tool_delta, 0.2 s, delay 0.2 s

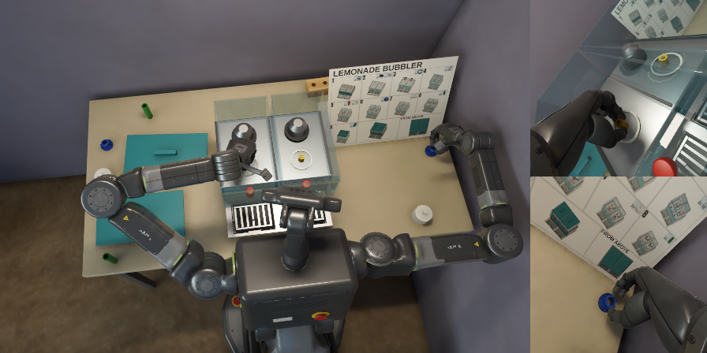R 607 1291 621, 0 100 -7, -13 7 99, 29, tips 15 25 125, 24 69 125, 7 69 126, -10 40 66, -22 39 59. L -49 1151 494, -2 100 -2, -31 -2 -95, 11, tips 15 -34 124, 23 -60 125, 6 -60 125, -10 -42 60, -22 -40 54. Base. Camera 1343, 1 93 36, 100 -1 0

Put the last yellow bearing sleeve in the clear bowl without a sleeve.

R500500500500500500499t500500500i500500501m500500500r500500500l500500500 L500500504500500500489t501495499i500502499m500502499r500500500l500500500 B500500500
